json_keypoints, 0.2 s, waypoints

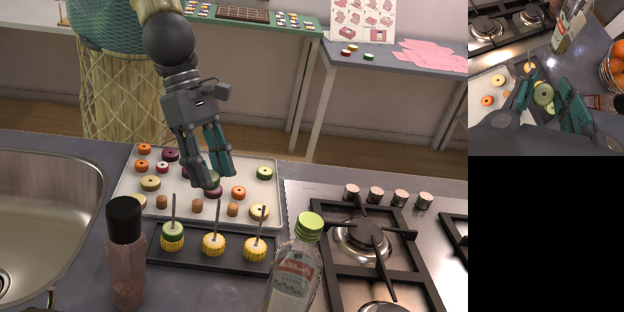R 996 -156 181, 55 15 -82, 27 -96 0, 40. Base. Camera 1476 -419 592, -70 44 -56, 46 88 11
{"arm": {"points": [929.8, -174.0, 279.3, 987.8, -127.2, 180.6, 1003.8, -184.7, 180.8]}, "base": [0.0, 0.0, 0.000]}

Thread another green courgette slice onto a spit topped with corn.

{"arm": {"points": [947.5, -167.0, 276.6, 1005.6, -120.6, 178.0, 1021.5, -177.4, 178.2]}, "base": [-0.2, 0.0, 0.000]}
